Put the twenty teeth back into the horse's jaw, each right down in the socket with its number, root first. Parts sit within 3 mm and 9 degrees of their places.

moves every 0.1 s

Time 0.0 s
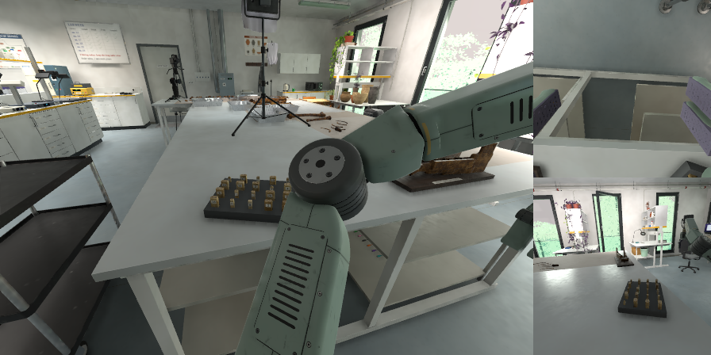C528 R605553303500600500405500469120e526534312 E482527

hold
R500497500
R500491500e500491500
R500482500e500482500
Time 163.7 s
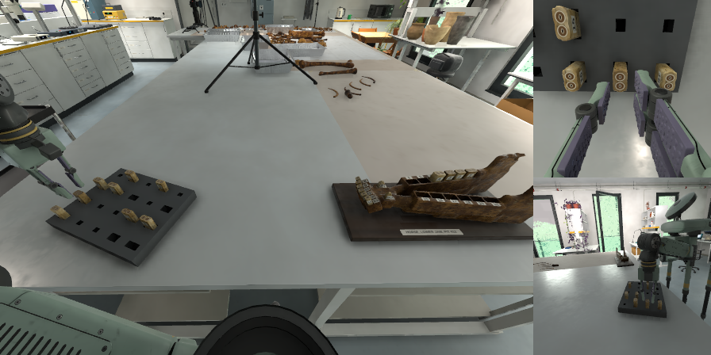C544 R376591339500600500465500406026e418555264 E499543

R500508502500501500500
R500515503
R500516502
R500512500
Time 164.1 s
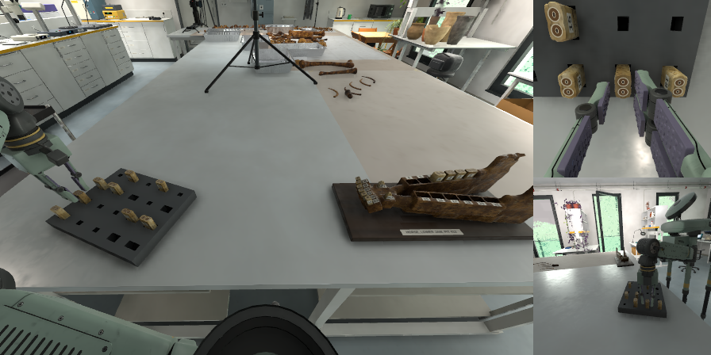C544 R376596340500600500464500407026e417557263 E499543

R501507500
R500505500
hold
hold
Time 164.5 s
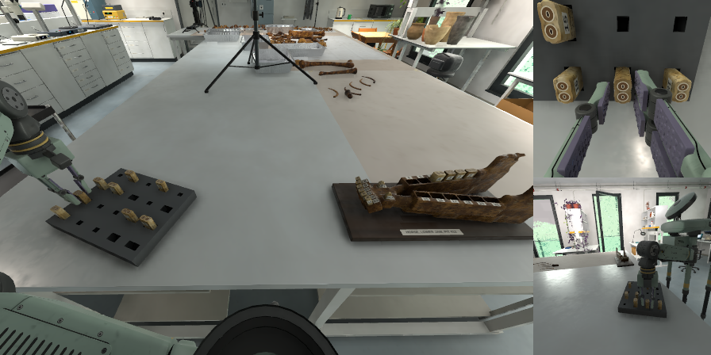C544 R376598340500600500465500406026e417559263 E499543

hold
R500500500501500500486
hold
R500500500500500500500
hold
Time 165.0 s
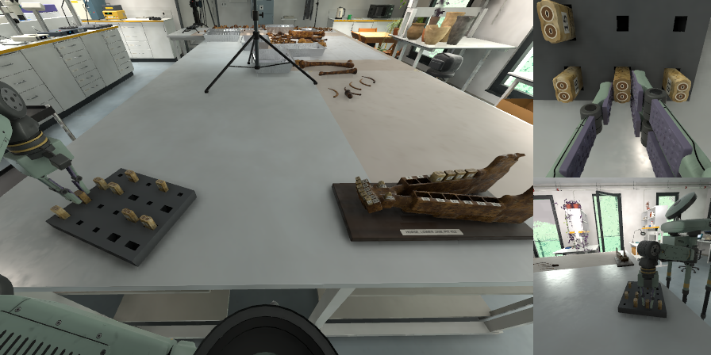C544 R376598340500600501465501406019e417559262 E499543

hold
R500500500500500500493
R500500500500500500493
hold
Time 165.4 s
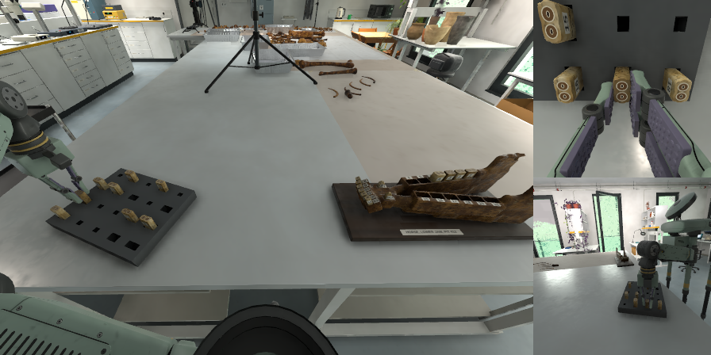C544 R376598340500600500465500406016e417559263 E499543

R500496500500500500504
R500490500
R500481500
R500472500
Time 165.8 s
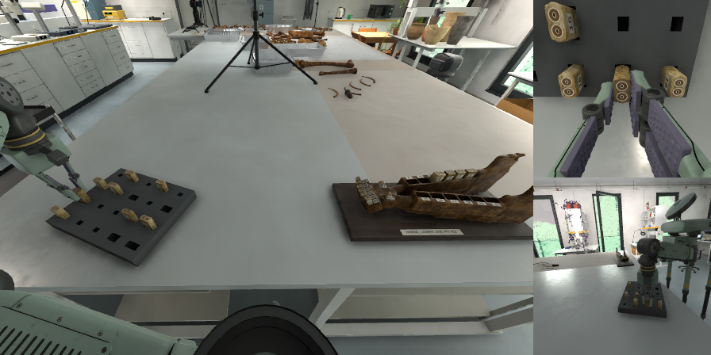C544 R376594340500600500465500407016e418557263 E499543

R501468500
R501471500
R500479500
hold
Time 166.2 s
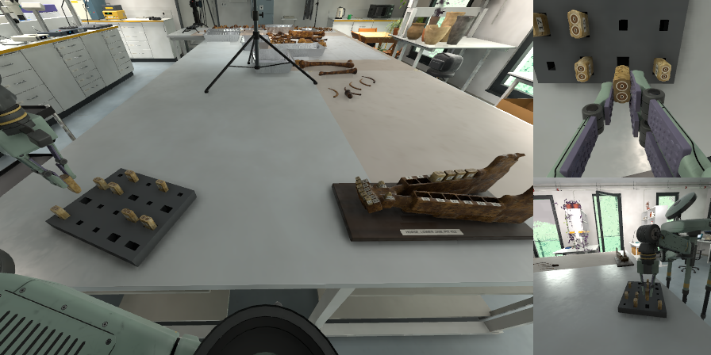C544 R376583340500600500465500406016e420551267 E499543

R500498500
hold
hold
hold
R514497500
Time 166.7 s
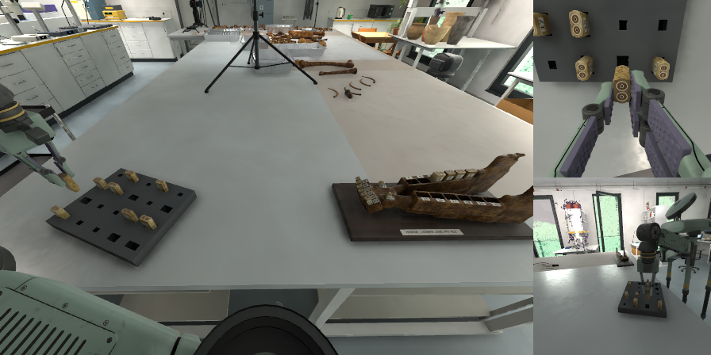C544 R376582340500600500465500406016e420551267 E499543

R529494500500499500500
R544491500500498500500
R552490501500497499500
R557489501500496499500
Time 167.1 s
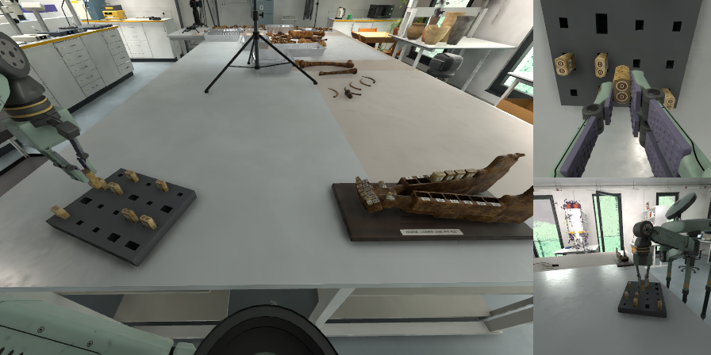C544 R394579340499600500467500405016e419549260 E499543

R560488501500496499500
R560488500500496499500
R559489500500496499500
R560490501500496499500
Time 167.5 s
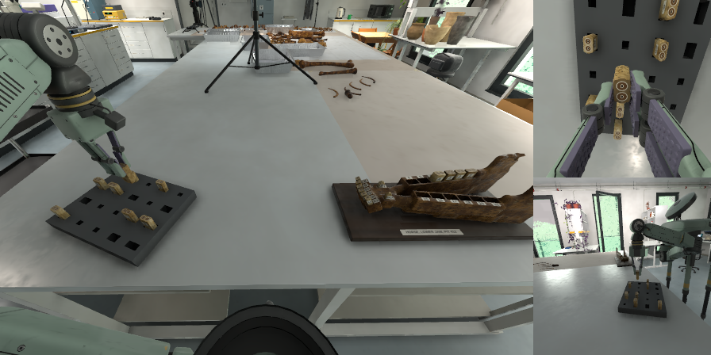C544 R419575341499600501473500404016e420545255 E499543

R561490501499496499500
R560491501499496499500e504495510
R559491501500496499500e503499514
R560492501500496499500e503499516
